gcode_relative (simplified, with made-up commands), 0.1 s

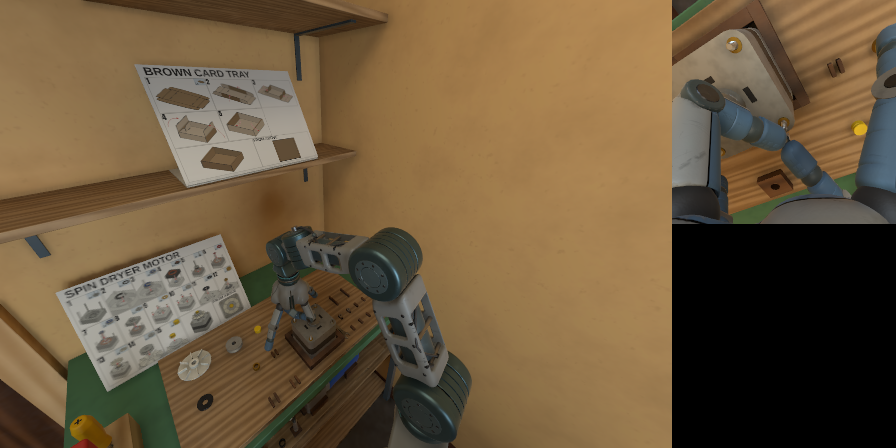R 520 62 119, 0 0 -100, 80 60 0, 2, tips 0 -11 128, 107 0 151, 0 10 127, -107 0 151. Base. Camera 24 129 729, 80 -33 -50, -38 -93 0

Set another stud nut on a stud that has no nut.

G91 G1 X-0.1 Y-0.1 Z-2.5 A0.0 B0.0 C0.0 S0.0
